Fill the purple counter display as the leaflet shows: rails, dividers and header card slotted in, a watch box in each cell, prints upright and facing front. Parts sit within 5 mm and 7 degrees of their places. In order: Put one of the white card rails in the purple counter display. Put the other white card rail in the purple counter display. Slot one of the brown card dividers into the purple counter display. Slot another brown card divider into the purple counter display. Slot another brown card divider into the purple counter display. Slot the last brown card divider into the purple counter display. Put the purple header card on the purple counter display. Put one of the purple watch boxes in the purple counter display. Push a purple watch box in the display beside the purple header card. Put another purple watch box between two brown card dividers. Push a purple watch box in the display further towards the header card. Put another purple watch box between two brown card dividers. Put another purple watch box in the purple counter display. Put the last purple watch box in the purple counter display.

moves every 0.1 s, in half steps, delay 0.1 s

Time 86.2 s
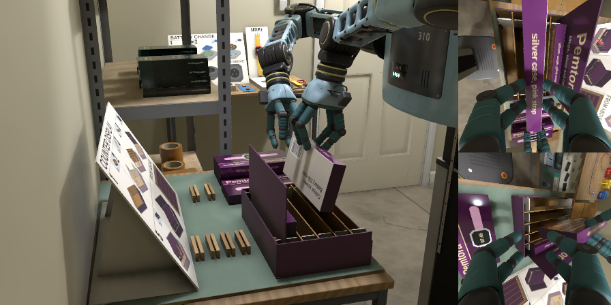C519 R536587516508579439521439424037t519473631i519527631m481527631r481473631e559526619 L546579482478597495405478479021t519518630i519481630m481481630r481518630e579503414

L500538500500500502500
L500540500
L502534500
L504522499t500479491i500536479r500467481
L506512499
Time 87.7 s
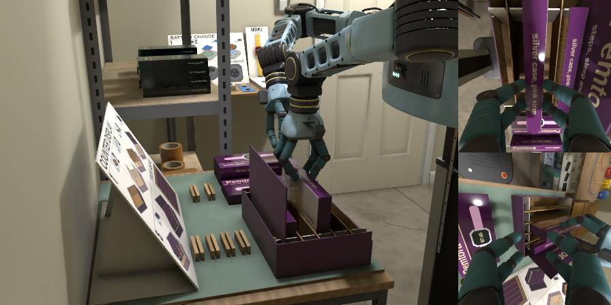C519 R536587516508579439521439424037t519473631i519527631m481527631r481473631e559526619 L540595481498600500402498479021t519518630i519481630m481481630r481518630e572515416

L501548498e491518506
L502532500e493512506
L502514500e497506503
Lt500484493i500528485m500528486r500474487
L504496499t500494499i500510497m500510497r500491497
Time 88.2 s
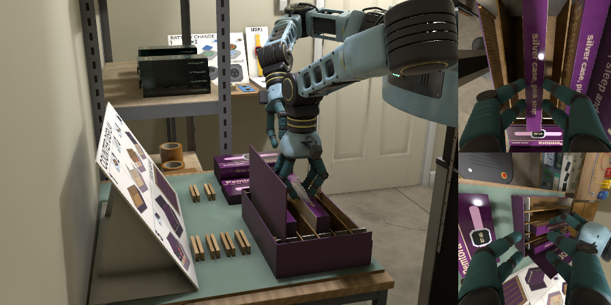C519 R536587516508579439521439424037t519473631i519527631m481527631r481473631e559526619 L540605480500600500402500479021t519518630i519481630m481481630r481518630e570519417

L502488500t500501500i500499500m500499500r500501500
L502462500t500503500i500497500m500497500r500503500
L503436497502498500500t500500499i500500499m500500499r500499500
L506438490504490501500t500501500i500499500m500499500r500501500
L511458479509478502500t500504500i500496500m500496500r500505500
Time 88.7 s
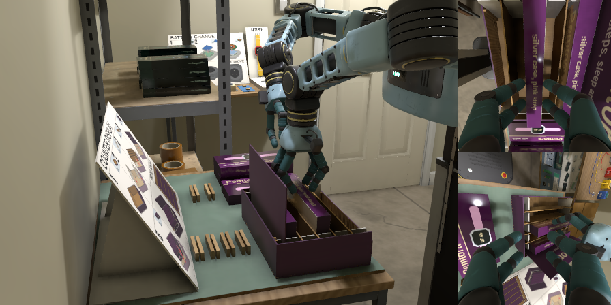C519 R536587516508579439521439424037t519473631i519527631m481527631r481473631e559526619 L540600480499600500402500479026t519521630i519478630m481478630r481521631e572517416

L517480457519456502500t500506501i500495501m500495501r500506500
L524490435531432501500
L529494415543408498500t500503501m500497501r500503501
L536494401550394492500i500498500e645534381
L539494396556388483500r500501500e666548393
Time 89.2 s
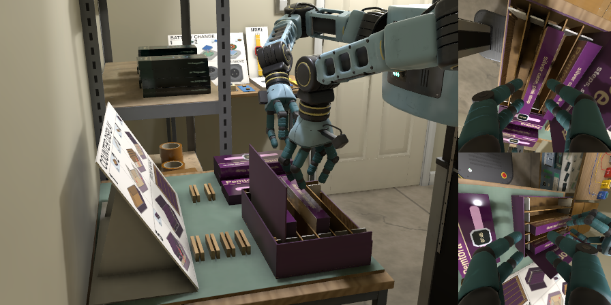C519 R536587516508579439521439424037t519473631i519527631m481527631r481473631e559526619 L543594471495599516417505444036t519526631i519474631m481474631r481526631e585517400

L542496398560388476500e676554417
L538498401559396470500
L534498408556406466500
L528496426548428468500
L520498446537448475500
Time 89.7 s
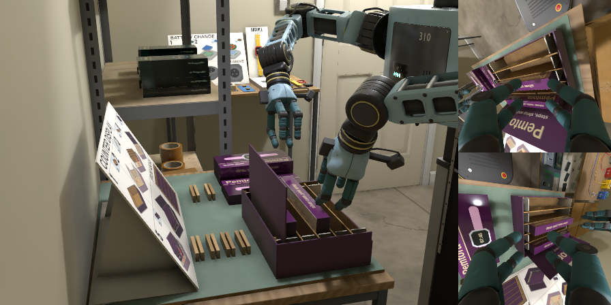C519 R536587516508579439521439424037t519473631i519527631m481527631r481473631e559526619 L550593451485587546478543412038t519527631i519473631m481473631r481527631e622528382

L512498471521470485500
L505500486
hold
hold
hold
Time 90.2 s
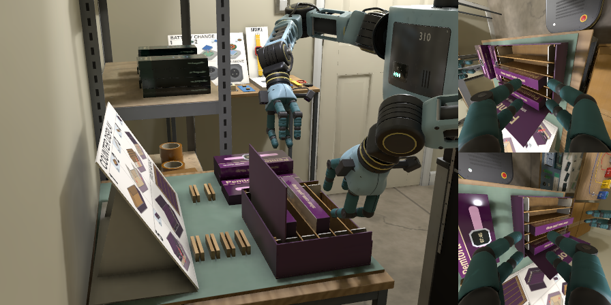C519 R536587516508579439521439424037t519473631i519527631m481527631r481473631e559526619 L553592442481579559512561422038t519527631i519473631m481473631r481527631e633532382

R504508493 L501504506500500500500
R508520482 L500512510
R512540462 L498528519
R516556447 L495540524
R518564438 L496546528501500498500
